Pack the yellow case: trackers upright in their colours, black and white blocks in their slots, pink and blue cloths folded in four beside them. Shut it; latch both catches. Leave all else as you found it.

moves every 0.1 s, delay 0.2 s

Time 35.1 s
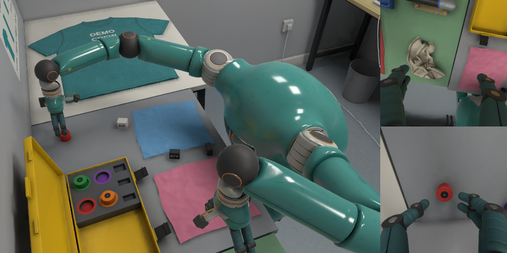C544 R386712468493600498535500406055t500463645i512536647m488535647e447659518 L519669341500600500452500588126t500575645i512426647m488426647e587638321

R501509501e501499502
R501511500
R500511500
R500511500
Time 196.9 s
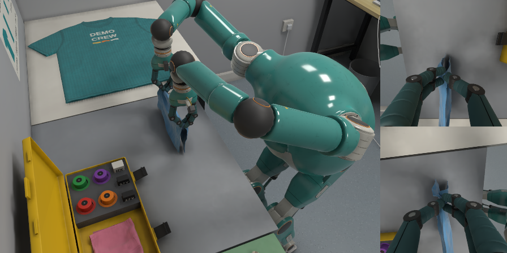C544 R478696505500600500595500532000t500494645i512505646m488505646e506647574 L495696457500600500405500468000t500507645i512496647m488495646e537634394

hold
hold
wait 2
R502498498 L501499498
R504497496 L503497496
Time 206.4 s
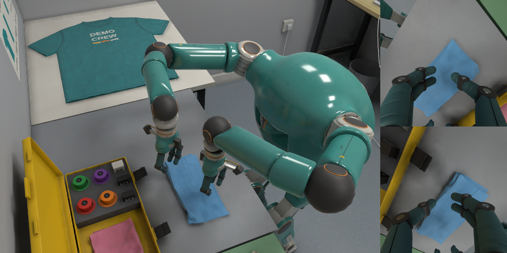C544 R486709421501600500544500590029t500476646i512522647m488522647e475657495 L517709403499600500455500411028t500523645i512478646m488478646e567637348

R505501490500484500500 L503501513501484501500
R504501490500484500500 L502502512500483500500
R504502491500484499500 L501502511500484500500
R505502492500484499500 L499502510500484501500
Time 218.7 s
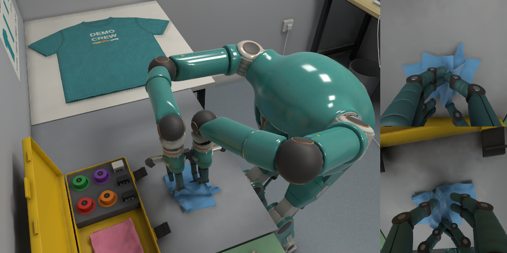C544 R491713409504600501468500595024t500479645i512520647m488520646e478661483 L508716415496600499532500405000t500509646i512498646m488496648e555632361

R494495510499500501500
R493499513
R492502515499500502500
R493503515
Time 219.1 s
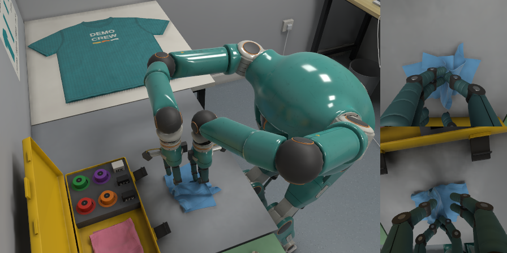C544 R489709412503600500468501595024t500479645i512520647m488520646e476659488 L508716415496600499532500405000t500509646i512498646m488496648e555632361

R495502512499500501500
R496501509
R498501506
R499501502
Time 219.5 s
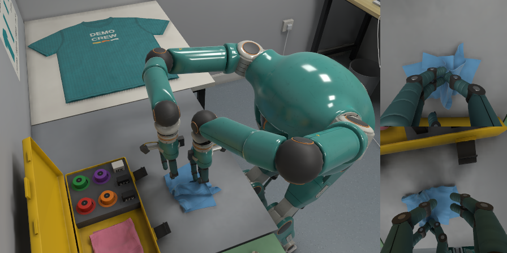C544 R486710418501600498468502595024t500479645i512520647m488520646e475660494 L508716415496600499532500405000t500509646i512498646m488496648e555632361

hold
hold
hold
R500500503500502500500t500495500i500505500m500505501
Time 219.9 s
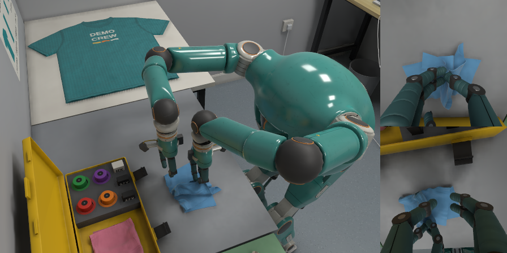C544 R486711419501600498468502595024t500479645i512520647m488520646e474660495 L508716415496600499532500405000t500509646i512498646m488496648e555632361

R500500506500504500500 L500499499
R500499510500507500500m500504500 L499497499501500500500
R500499513500510500500m500502500 L498495499501501499500
R499499517500513500500 L498494498501501499500
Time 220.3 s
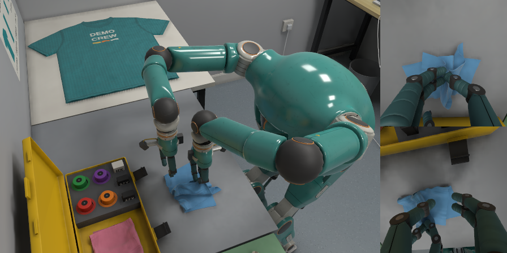C544 R486710422501600498474502596033t500474645i512525647m488524647e474660497 L508716415496600499532500405000t500509646i512498646m488496648e556632361

R500499520501515500500e498493518 L498494498501501499500
R500498521501516500500 L497493498502501499500
R500498521501516500500 L497493498
R501499520501516500500 L497494498501501499500
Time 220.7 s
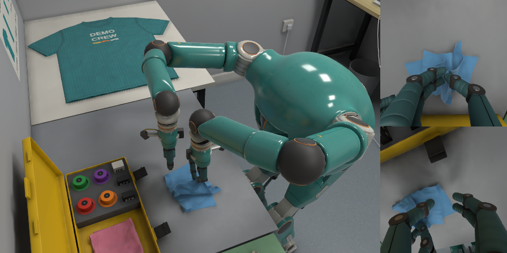C544 R486710430500600499495501600034t500474645i512525647m488525647e473657505 L507713414497600501530502405000t500509646i512498646m488496648e556632360

R501499518500516500500 L496493498501502499500
R502499514500516499500 L494494497501503499500
R503500511501516499500 L492494496500503500500
R504500508501516500500 L490495495499504500500
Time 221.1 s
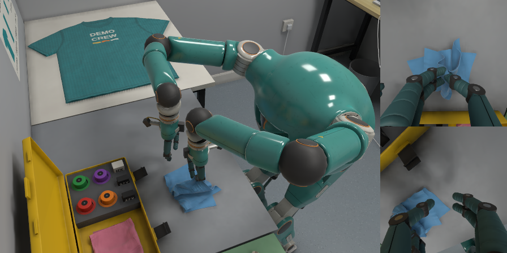C544 R486709438500600499520501598034t500474645i512525647m488525647e473657512 L505710413499600503528503404000t500509646i512498646m488496648e557632360

R505500507500516500500 L488495494499505500500
R505500506500516500500 L487495494499505499500
R505500506500516499500 L486494494499505500500
R505500505500516499500 L486495494499506500500
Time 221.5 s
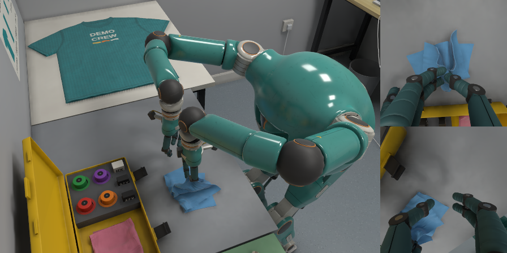C544 R488709441499600500543500590034t500474645i512525647m488525647e473656515 L500708411500600502521502402000t500509646i512498646m488496648e555633361

R505500505500516500500 L486495493499506500500
R505500506500516500500 L486497493499505500500
R504500506500515500500 L487499494499504500500
R504500505500513500500 L488502494499504500500i500512494
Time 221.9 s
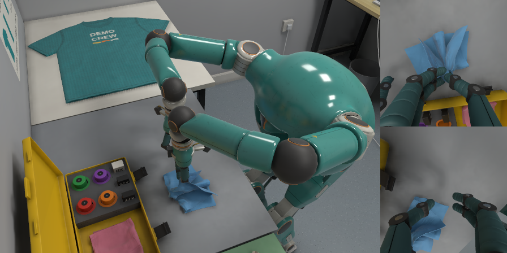C544 R490709444500600500564500577034t500474645i512525647m488525647e473655517 L493706408500600500513501401000t500509646i512498646m488496648e553634363

R504500504500512500500e501496503 L487505494500504500500
R503500503500508500500e501495504 L487507494500503500500
R501500502500505500500 L488508494500502500500
L488509494500502500500
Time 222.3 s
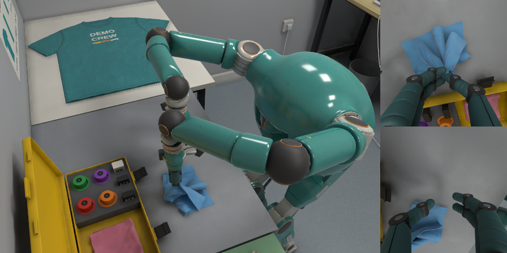C544 R492709445499600500576500565034t500474645i512525647m488525647e474654519 L488707405500600500507500400000t500509646i512498646m488496648e550637364

L488509494500502501500
L488509494500502501500
L488509494500502500500
L489508495499502500500
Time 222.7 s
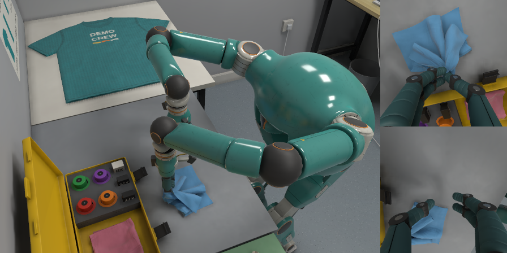C544 R492709446499600500578500563034t500474645i512525647m488525647e474654519 L483711403500600500504500400000t500509646i512498646m488496648e547641365

L491506496499502500500
L494505497
L496503498
hold
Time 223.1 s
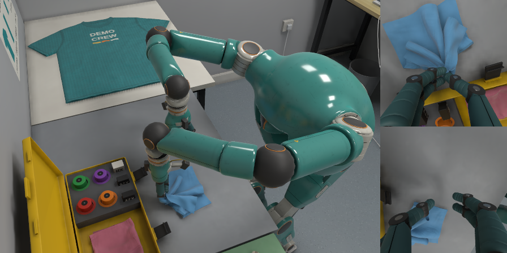C544 R492709446499600500578500563034t500474645i512525647m488525647e474654519 L479714401500600500502500400000t500509646i512498646m488496648e545644367

hold
L500500500
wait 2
L499499500
L498498500
L497497499
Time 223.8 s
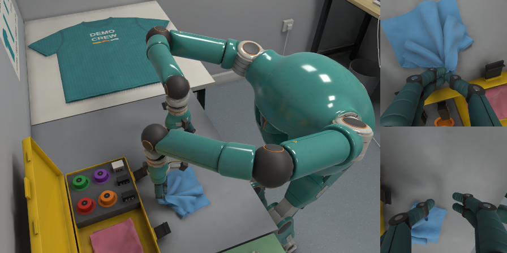C544 R492709446499600500578500563034t500474645i512525647m488525647e474654519 L478714401500600500502500400000t500509646i512498646m488496648e544644368

L495497499501499500500
L494496499501498500500
L493495499500498500500
L492493499
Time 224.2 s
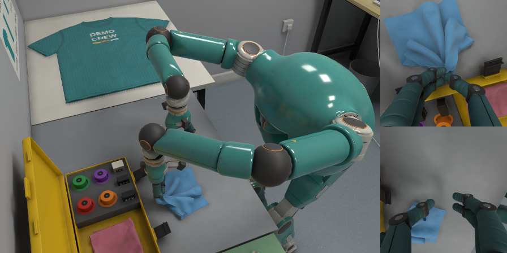C544 R492709446499600500578500563034t500474645i512525647m488525647e474654519 L476713400500600500503500400000t500509646i512498646m488496648e544644369

L493494498500499500500
L494495498500498500500
L495496499
L496497499
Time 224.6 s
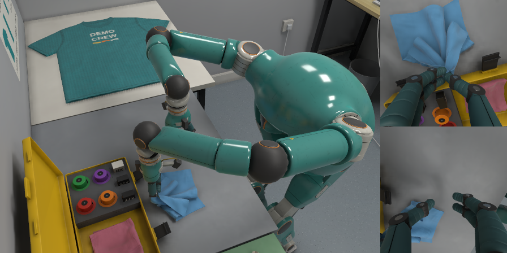C544 R492709446499600500578500563034t500474645i512525647m488525647e474654519 L473711400500600500506500400000t500509646i512498646m488496648e542644371

L497498499
hold
hold
hold
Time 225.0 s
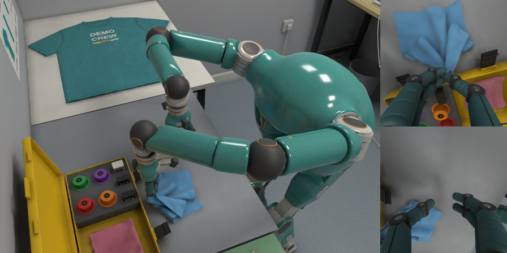C544 R492709446499600500578500563034t500474645i512525647m488525647e474654519 L472710399500600500506500400000t500509646i512498646m488496648e541645372

L500500500500499500500t500483491i500509495m500514493
Lt500496496i500497499m500500497
Lt500512499i500483501m500484499
Lt500517500i500479501m500479499
Lt500518501i500481501m500480500
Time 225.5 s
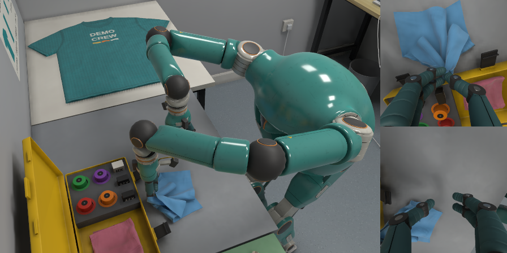C544 R492709446499600500578500563034t500474645i512525647m488525647e474654519 L472710399500600500507500400000t500510644i512493645m488493646e541644372

Lt500509500i500490500m500489500
Lt500503500i500496500m500496500
hold
hold
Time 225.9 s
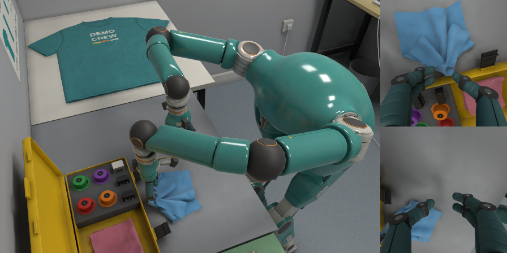C544 R492709446499600500578500563034t500474645i512525647m488525647e474654519 L472709399500600500507500400034t500526645i512475646m488475646e541644372

hold
R500500500500501500500 L501498500500501500500
R500500499 L502496500500503500500
R501500498500502500500 L504492499500504500500
R501500497500502500500 L505490497500506500500
R501499497500502500500 L507488497500508500500
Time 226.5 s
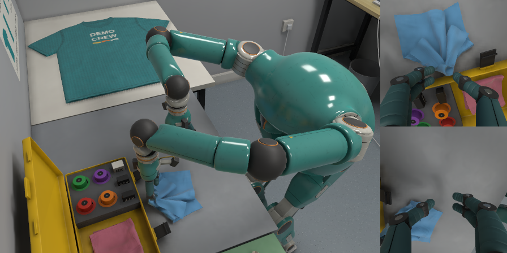C544 R492710445500600500579500562034t500474645i512525647m488525647e474654518 L473708399500600500503500400034t500526645i512475646m488475646e542643371

R501500496500503500500 L510489497500510500500
R502500496500504500500 L513491498500512500500e510490491
R502500496500503500500 L515494498500513500500
R501500496500503500500 L516497499500514500500
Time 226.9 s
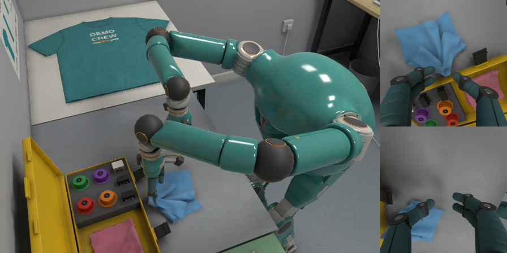C544 R493709444500600500581500558034t500474645i512525647m488525647e473654517 L477703398500600500488500401034t500526645i512475646m488475646e546640368

R501500496500504500500 L517500499500515499500
R501500496500504500500 L518501499500516499500
R501500495500503500500 L518501500500516500500
R502501494500503500500 L518501500500516500500
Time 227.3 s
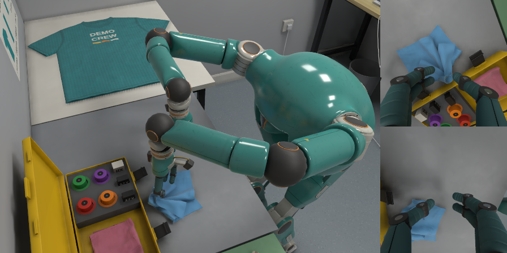C544 R493709442499600500584500554034t500474645i512525647m488525647e473654515 L484702397500600500466500406034t500526645i512475646m488475646e551638362

R502501493500503500500 L518501500500516500500
R502501492500504500500 L518501499500516500500
R503502491500504500500 L518501499500516499500
R503502491500503500500 L518502500500515499500
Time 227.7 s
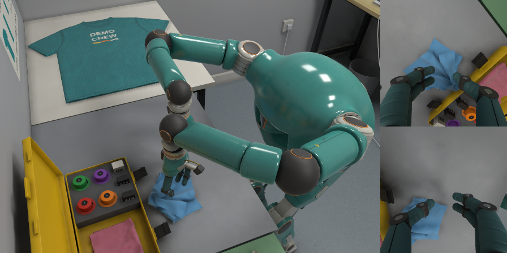C544 R494710439500600500587500549034t500474645i512525647m488525647e473654511 L492703397499600500444499417034t500526645i512475646m488475646e556638357

R503502491500503500500 L518503500500515500500
R503502490499503500500 L517505500500514500500
R503501490499504500500 L515508501500514499500
R503501490500504499500 L514511503500513499500
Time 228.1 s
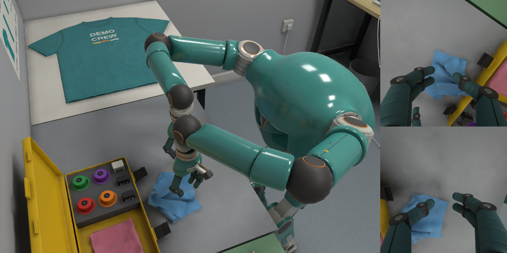C544 R495711435499600500589501545034t500474645i512525647m488525647e473654507 L500704397499600500427499432034t500526645i512475646m488475646e561639352

R503502490500504500500 L513513503501511500500
R503502490500503500500 L511513503501510500500
R503501490500503500500 L509511503500508500500e502501498
R503501492500503500500 L506508502500505500500
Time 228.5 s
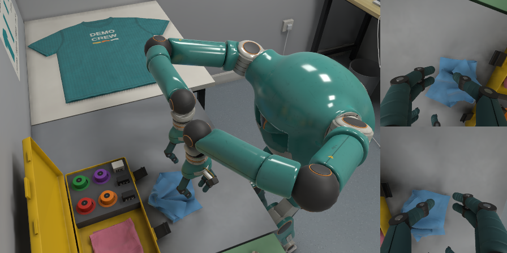C544 R497711430500600500592500540034t500474645i512525647m488525647e474655502 L506709398500600500415500447034t500526645i512475646m488475646e563641350

R502501493500503500500 L504505501500503500500
R501501495 L502503500
R501501497 L501501500500501500500
hold
